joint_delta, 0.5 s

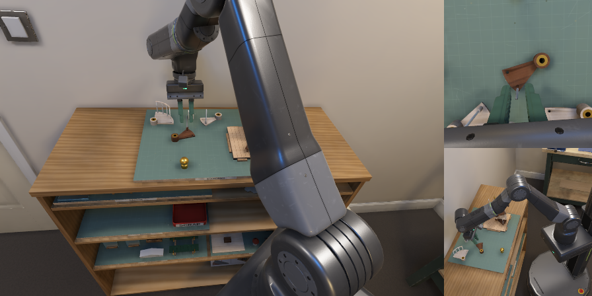R joints 14 52 64 5 76 21, 599 -179 928, -18 13 -98, 59 81 0, 20. Torso joints 474. Base. Camera 75 242 1409, 48 -57 -67, -72 -69 7

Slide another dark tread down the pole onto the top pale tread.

R501515507501477497500 B500500500
